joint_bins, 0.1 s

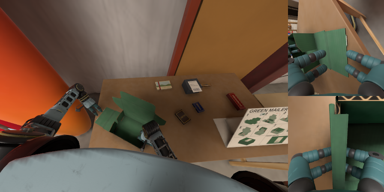R joints -17 -4 -42 103 -9 -95 -35, 221 10 2, -10 4 -99, 28 96 1, 3, tips 18 -9 108, 19 11 109, -19 11 108, -19 -9 109. L joints 13 44 -13 59 78 -103 -132, 333 383 37, -35 -58 -74, 32 67 -67, 38, tips 18 27 111, 19 -27 112, -19 -27 111, -19 28 112. Torso joints 774. Base. Head 10 57. Camera 119 14 701, 54 9 -84, 17 -98 0

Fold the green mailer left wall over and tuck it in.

128 128 128 128 128 128 128 0 128 128 128 128 128 128 128 128 128 128 128 128 132 126 125 121 126 129 123 87 128 128 128 128 128 128 128 128 128 128 128 128 128 128 128 128 128 128
